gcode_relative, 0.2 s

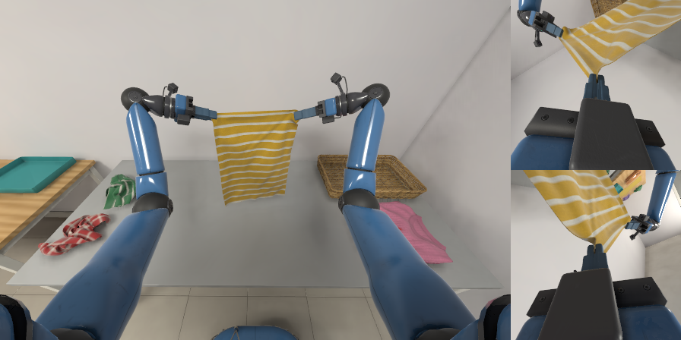R 691 -151 1340, 28 88 -37, -82 42 39, 2. L 692 150 1339, 31 -89 -34, 48 46 -75, 2. Base. Head 0 42. Camera 114 0 1601, 74 0 -67, 0 -100 0

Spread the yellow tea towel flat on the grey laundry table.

T1 G91 G1 X0.0 Y0.0 Z0.0 A0.0 B0.0 C0.0 S0.0
T2 G91 G1 X0.0 Y0.0 Z0.0 A0.0 B0.0 C0.0 S0.0
